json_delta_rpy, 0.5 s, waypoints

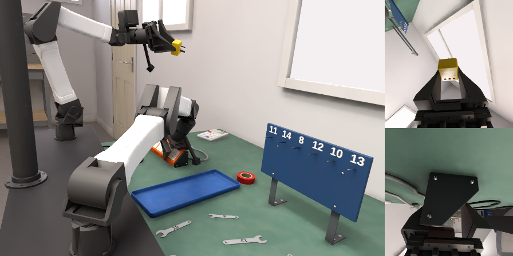R 429 204 16, -9 67 -74, -99 -13 0, 58. L 447 256 430, 67 -74 6, 69 65 33, 39. Camera 11 -703 424, 47 84 -28, 88 -47 6

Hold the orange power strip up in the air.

{"right": {"position": {"x": -11.3, "y": -7.5, "z": 65.6}, "rotation": {"roll": 0.3, "pitch": -0.4, "yaw": -0.3}, "grip": 0.63}, "left": {"position": {"x": -0.1, "y": -0.1, "z": -0.1}, "rotation": {"roll": 0.0, "pitch": 0.5, "yaw": -0.2}, "grip": 0.46}}
